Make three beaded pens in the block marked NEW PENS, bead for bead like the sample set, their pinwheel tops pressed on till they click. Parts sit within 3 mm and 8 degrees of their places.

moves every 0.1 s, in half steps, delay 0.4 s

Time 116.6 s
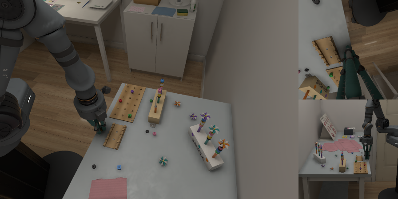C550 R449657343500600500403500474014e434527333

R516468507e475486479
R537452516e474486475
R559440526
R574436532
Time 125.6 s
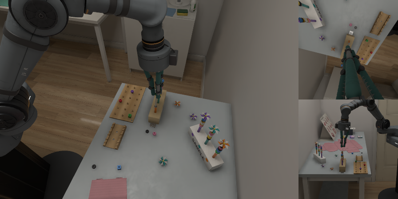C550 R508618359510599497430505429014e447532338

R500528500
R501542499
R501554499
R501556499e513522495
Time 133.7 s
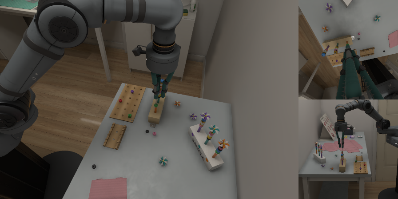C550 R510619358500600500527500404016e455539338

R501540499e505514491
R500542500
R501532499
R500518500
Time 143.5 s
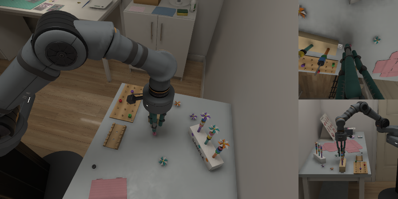C550 R507648338499600500571500430027e458546324

R497510500
R496522502
R497526500
R500520500
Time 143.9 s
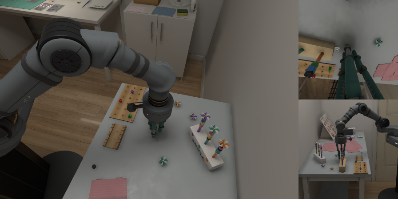C550 R507651337500600500571500430027e458547324

R500510500
hold
hold
R500500500500500500474
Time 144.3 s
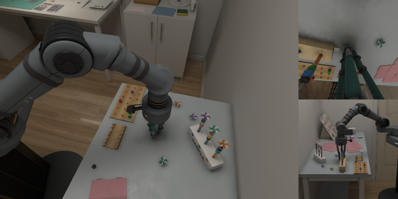C550 R507655337500600500571500430027e459548324

hold
hold
hold
hold
hold
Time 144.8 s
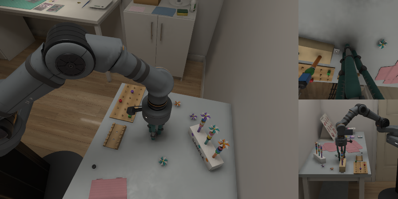C550 R507656337500600500571500430027e459549324

hold
hold
R500496500
R500482500
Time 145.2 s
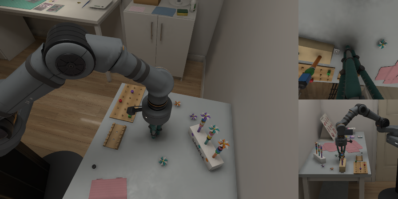C550 R507656337500600500571500430015e460549324

R500464503
R500438506
R502418513
R502406524
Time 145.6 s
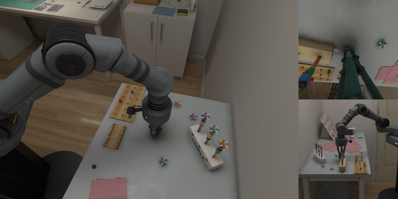C550 R507656337500600500571500430014e459548324

R504406534
R505408544
R508412552
R508428561
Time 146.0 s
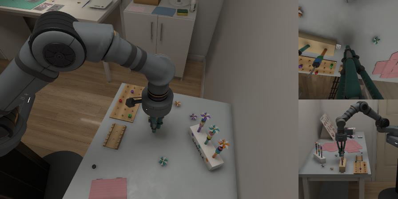C550 R507641339500600500571500430014e454541325

R508446563
R507472554500500500500
R507494539
R503504520
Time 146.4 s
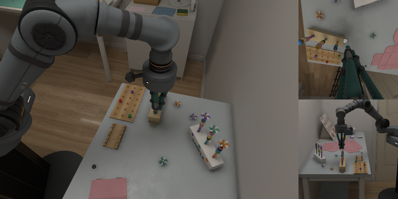C550 R508621349500600500571500430014e453537332

R502502507
hold
hold
R493506496
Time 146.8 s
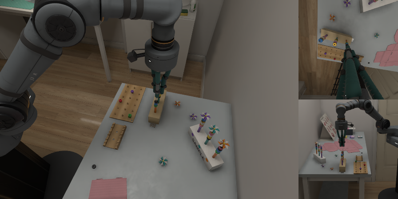C550 R510616359500600500571500430014e454539339

R488514492
R493514493
R497514497
R500514500
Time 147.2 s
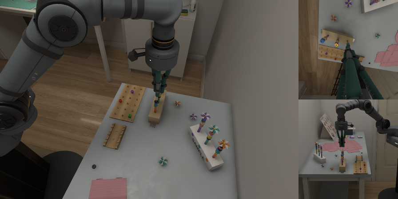C550 R510616359500600500571500430014e454539338

R500514500
R500522500
R501532499e506514494
R503528500
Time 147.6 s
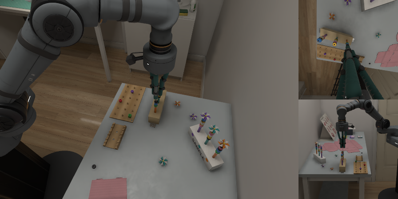C550 R508619358500600500571500430014e453538337

R501518499
R500508500
hold
hold
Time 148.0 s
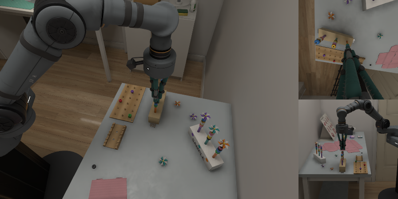C550 R508625358500600500571500430014e454541337

hold
R500500500500500500512
hold
hold
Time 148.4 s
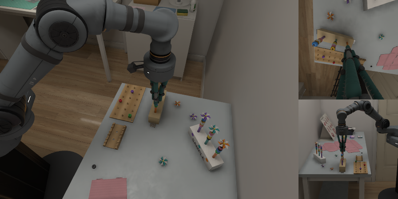C550 R508626358500600500571500430014e454541336

hold
R500490500
R499472499
R493460493
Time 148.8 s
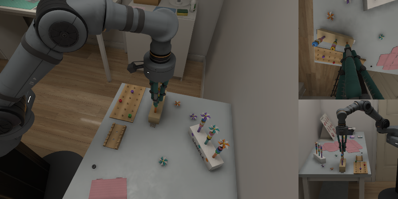C550 R508626358500600500571500430026e454541336

R481458482
R465470467
R448490450
R436508439
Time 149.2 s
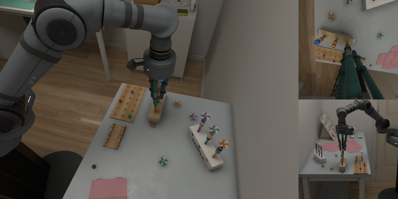C550 R508622358500600500571500430026e454540336

R429524432
R428536431
R428542431
R429544432
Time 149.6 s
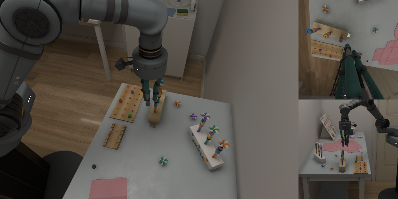C550 R497618348501600500571499430026e443530327

R431548434
R431550436
R431552436
R432552435
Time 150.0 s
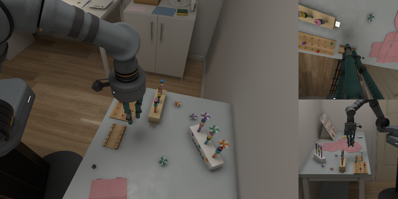C550 R484626334501600500571499430026e434526318

R434552436
R435550438e485506464
R438548441e489510465
R448540450e497510472
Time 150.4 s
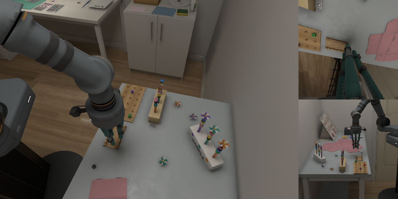C550 R467639318501600500571500430026e426523307

R465528467e501506482
R480516481e500504489
R491506492
hold
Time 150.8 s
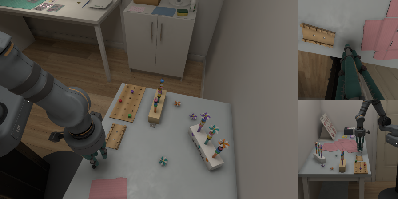C550 R454649306500600500571500430026e423524300

hold
hold
hold
R497512503
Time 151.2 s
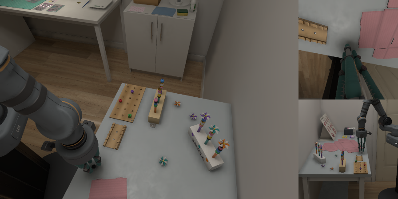C550 R451652303500600500571500430026e423525298

R496524504e511514503
R496526504e510520501
R499520501500500500474
R500510500
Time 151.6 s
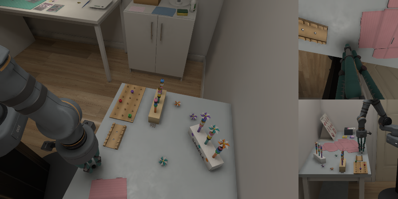C550 R451652303500600500571500430026e424526299

hold
hold
R499500499
hold
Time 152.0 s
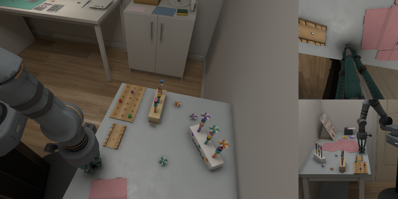C550 R450657304500600500571500430023e426529299

hold
hold
R501498501
R506486506
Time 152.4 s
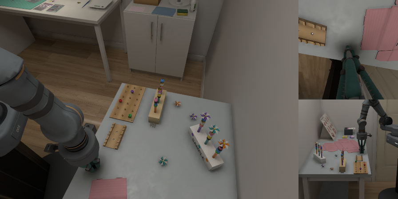C550 R450657304500600500571500430014e426529299

R513470512
R530456529
R549448547
R562444559
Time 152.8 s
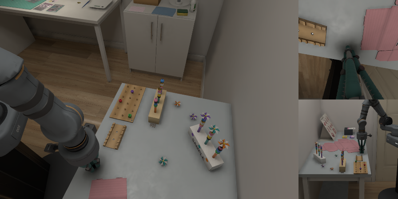C550 R451656304500600500571500430013e426528299

R568442565
R572442569
R572444569
R575446569
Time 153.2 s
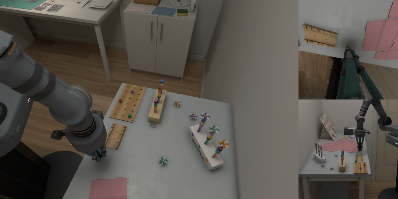C550 R460645313500600500571500430013e424525304

R575450569
R575452572
R577454573
R579458573
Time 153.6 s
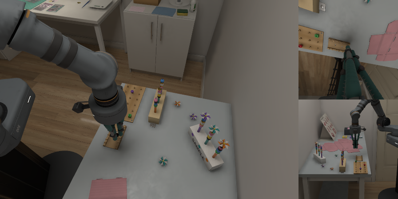C550 R476632328499600500571500430013e429525312

R581462575
R579468573
R572478569
R556488554
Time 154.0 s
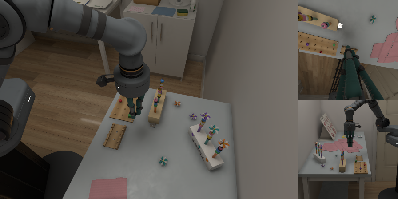C550 R490623342499600500571501430013e437528320

R539494534
R520498517
hold
hold
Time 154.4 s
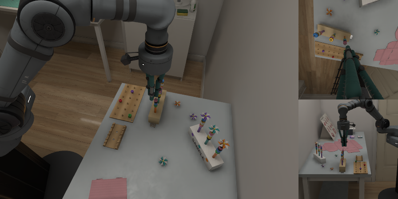C550 R506616357499600500571501430013e450536334

hold
R494510494
R490520487
R491518489
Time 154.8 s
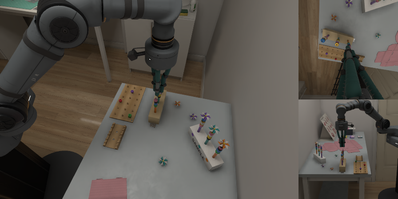C550 R509616360500600500571500430013e454540338

R496514496
R499514501
R501514501
R501514499
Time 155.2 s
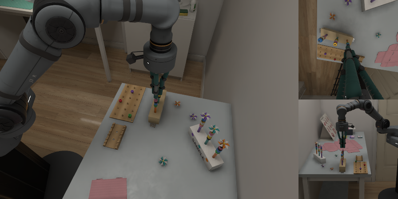C550 R508619358500600500571500430013e453539336

R501518499
hold
R501504501
hold
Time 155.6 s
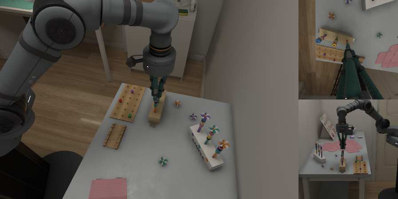C550 R508622358500600500571500430013e453540336

hold
R500500500500500500510
hold
hold
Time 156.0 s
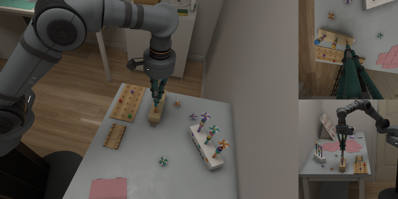C550 R508623358500600500571500430013e454540336

hold
R500498500
R501488501
R504476504
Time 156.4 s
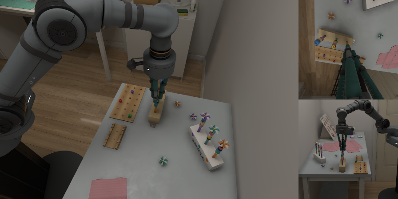C550 R508623358500600500571500430023e454540336

R522474515500502500500
R540482527500504497500
R556502543501508496500
R565520548503514491523
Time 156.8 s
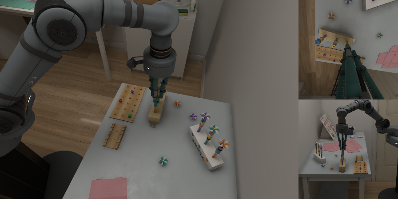C550 R508621359500600500571500430024e454540337

R566544547504520487500
R562562542505522486500
R553576537505522486500e519554515
R545582532505522486500e511550505
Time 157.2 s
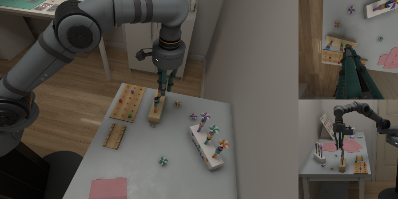C550 R519620367503600501566499425024e462549345

R537584525507518487500
R529578519505510491500
R520560514503506494500
R513540510
